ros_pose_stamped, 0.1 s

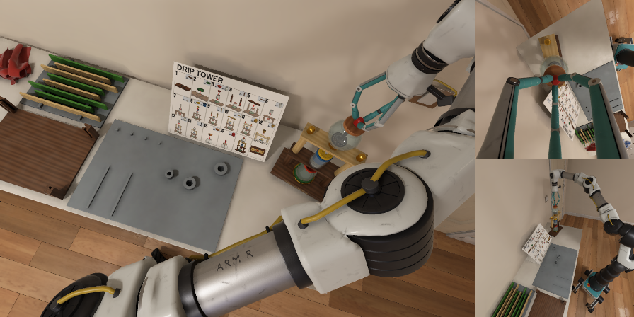R -38 -879 458, 1 3 -100, 47 88 4, 14, tips 0 -12 199, 12 8 199, -12 8 199. Base. Camera -25 -374 1001, 20 -33 -92, -69 -72 10
pose: {position: {x: -0.0381, y: -0.8790, z: 0.4579}, orientation: {x: 0.241, y: 0.970, z: 0.018, w: 0.002}}
gripper: {position: 0.0139}
thumb: {thumb_x: 0.0000, thumb_y: -0.0116, thumb_z: 0.1989}
index: {index_x: 0.0115, index_y: 0.0078, index_z: 0.1991}
middle: {middle_x: -0.0121, middle_y: 0.0081, middle_z: 0.1988}
base: {forward: 0.0000, left: 0.0000, turn_left: 0.000}

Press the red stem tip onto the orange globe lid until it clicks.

pose: {position: {x: -0.0374, y: -0.8780, z: 0.4567}, orientation: {x: 0.241, y: 0.970, z: 0.014, w: 0.001}}
gripper: {position: 0.0000}
thumb: {thumb_x: 0.0000, thumb_y: 0.0019, thumb_z: 0.1942}
index: {index_x: -0.0144, index_y: -0.0032, index_z: 0.1881}
middle: {middle_x: 0.0128, middle_y: -0.0029, middle_z: 0.1881}
base: {forward: 0.0000, left: -0.0002, turn_left: 0.000}
